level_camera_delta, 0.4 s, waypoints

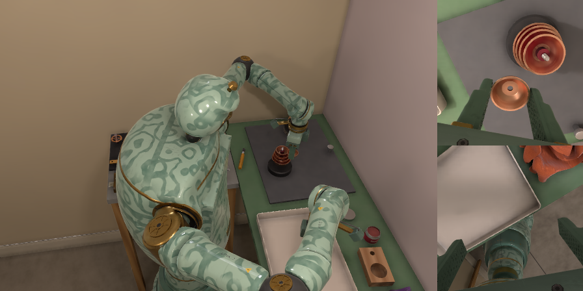R 254 905 532, 0 100 0, -19 0 -98, 110. L 286 1015 1020, 1 100 -1, 35 0 94, 42. Base. Camera 1168, 0 69 72, 100 0 0

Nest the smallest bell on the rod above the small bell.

R500500500500500500500 L471488544500501501494 B500500500
